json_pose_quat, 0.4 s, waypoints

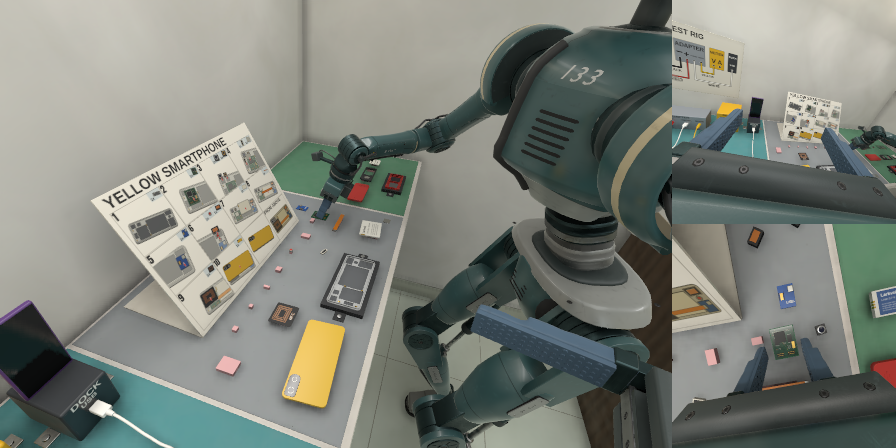R 457 -287 28, 33 -9 -94, -25 -97 0, 47. L 334 427 369, 86 -50 -7, -50 -86 5, 110. Base. Camera 412 519 546, 1 -82 -58, -100 -5 6
{"right": {"position": [0.457, -0.287, 0.028], "rotation": [0.024, 0.977, -0.124, 0.170], "gripper": 0.047}, "left": {"position": [0.334, 0.427, 0.369], "rotation": [0.193, 0.710, -0.174, 0.654], "gripper": 0.110}, "base": [0.000, 0.000, 0.000]}

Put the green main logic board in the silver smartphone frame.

{"right": {"position": [0.457, -0.288, 0.016], "rotation": [0.023, 0.977, -0.123, 0.173]}, "left": {"position": [0.334, 0.427, 0.368]}}
